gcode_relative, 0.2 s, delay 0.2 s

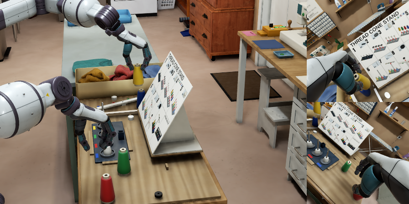R 567 -329 188, 0 0 -100, 98 21 0, 35, tips 21 30 153, 34 85 155, 9 86 155. L 781 237 249, 2 0 -100, -100 4 -2, 27, tips 22 -34 153, 34 -80 154, 9 -82 154. Base. Camera 563 -1747 971, 13 90 -41, 99 -15 -2

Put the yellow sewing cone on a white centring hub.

T1 G91 G1 X0.0 Y0.0 Z0.0 A0.0 B0.0 C0.0 S34.6
T2 G91 G1 X-37.7 Y-27.3 Z7.1 A0.0 B0.0 C0.0 S11.9
